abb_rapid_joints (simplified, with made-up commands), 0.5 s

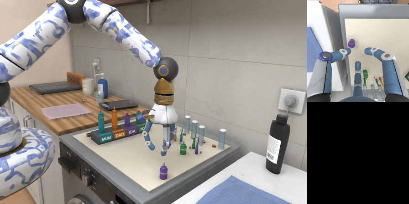R joints 8 42 -37 96 30 54 -118, 461 -278 106, -2 1 -100, 49 87 0, 39, tips 0 -28 146, 24 14 147, -24 14 147. Torso joints 586. Base. Camera -28 -754 441, 66 70 -26, 73 -68 3
MoveAbsJ [8.3,41.8,-37.3,96.0,30.0,53.9,-117.6], v10, fine, tool0;
g_MoveTo 39.4;
Set_thumb [0.0,-28.1,146.4];
Set_index [23.9,13.8,146.8];
Set_middle [-23.7,13.8,146.5];
Set_torso [585.8];
Set_base [0.0,0.0,0.0];

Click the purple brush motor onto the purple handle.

MoveAbsJ [12.3,44.8,-35.7,94.4,31.5,51.9,-120.4], v80, fine, tool0;
g_MoveTo 40.2;
Set_thumb [0.0,-28.6,146.4];
Set_index [23.8,13.9,146.7];
Set_middle [-24.1,14.1,146.6];
Set_base [-0.1,0.2,0.0];
